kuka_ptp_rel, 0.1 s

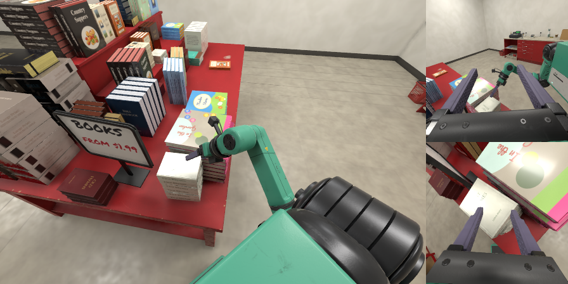R joints -9 12 21 126 -142 86 11, 444 -206 262, 58 25 -78, -15 -90 -40, 55. L joints 40 43 -8 99 -49 82 -48, 393 97 621, -3 -100 -7, -100 3 1, 80. Torso joints 884. Camera 116 -45 754, 54 -38 -75, -58 -82 0

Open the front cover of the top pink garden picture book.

R: PTP_REL {A1 2.72, A2 0.72, A3 -2.73, A4 -0.15, A5 -3.42, A6 0.75, A7 -0.15}
R: GRIP(57.0)
L: PTP_REL {A1 -0.15, A2 0.00, A3 0.05, A4 0.07, A5 -0.01, A6 -0.01, A7 -0.07}
